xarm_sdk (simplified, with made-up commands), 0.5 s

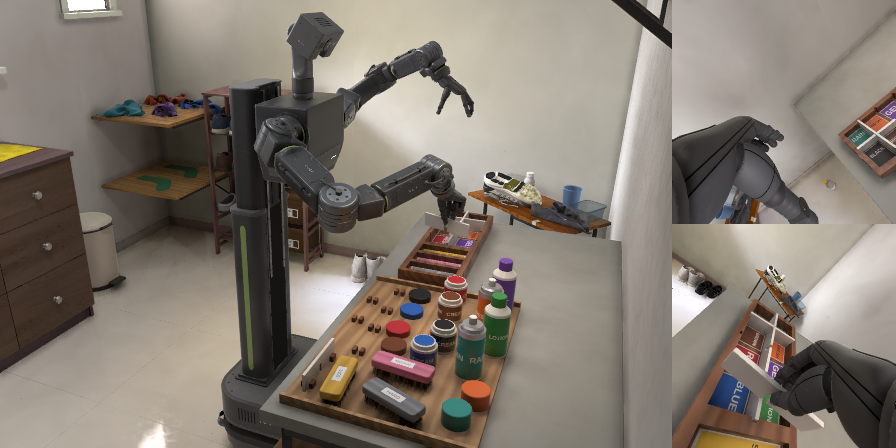R 508 -26 116, 1 5 -100, 31 95 5, 2, tips 13 33 105, 20 47 105, 5 47 105, -8 36 47, -18 35 43. L 429 332 345, 0 0 -100, -100 0 0, 81, tips 13 10 103, 18 -89 104, 3 -90 105, -11 -90 102, -24 -88 86. Base. Camera 841 -1594 734, -37 85 -37, 92 39 0
right.set_servo_cartesian([508.3, -26.2, 115.5, 177.3, -0.3, 162.2])
right.set_gripper_position(17)
right.move_thumb(12.7, 33.0, 104.5)
right.move_index(19.9, 47.0, 105.2)
right.move_middle(5.3, 47.3, 105.0)
right.move_ring(-8.5, 35.6, 47.4)
right.move_little(-18.2, 34.8, 43.1)
left.set_servo_cartesian([429.1, 331.8, 344.6, 179.9, 0.0, -89.9])
left.set_gripper_position(850)
left.move_thumb(12.6, 10.3, 103.3)
left.move_index(17.7, -89.0, 104.3)
left.move_middle(3.3, -89.5, 105.2)
left.move_ring(-10.5, -90.1, 102.1)
left.move_little(-23.7, -87.9, 85.7)
base.move(0.0, 0.0, 0.0)

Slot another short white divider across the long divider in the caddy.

right.set_servo_cartesian([518.4, 83.2, 111.5, 176.8, -0.1, 179.5])
right.set_gripper_position(0)
right.move_thumb(14.6, 48.3, 98.6)
right.move_index(18.3, 39.5, 102.5)
right.move_middle(4.4, 40.9, 102.0)
right.move_ring(-8.8, 34.9, 47.8)
right.move_little(-17.9, 34.9, 43.0)
left.set_servo_cartesian([429.1, 332.6, 344.4, 179.8, -0.1, -90.0])
